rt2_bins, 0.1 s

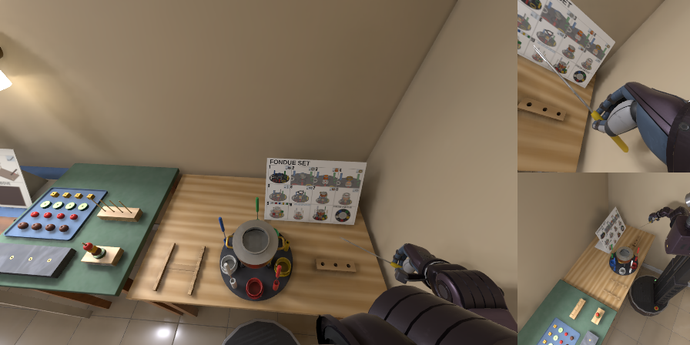R 172 -436 275, 0 -1 -100, 77 -63 1, 8, tips 13 27 105, 18 49 106, 3 47 105, -11 43 102, -23 44 91. Base. Head -17 47. Camera 124 -27 822, 65 -20 -73, -29 -96 0

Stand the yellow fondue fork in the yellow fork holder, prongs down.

0 134 130 124 120 129 138 255 128 128 128 128 128 128 128 128 128 128 128 128 128 128 128 128 128 128 128 128
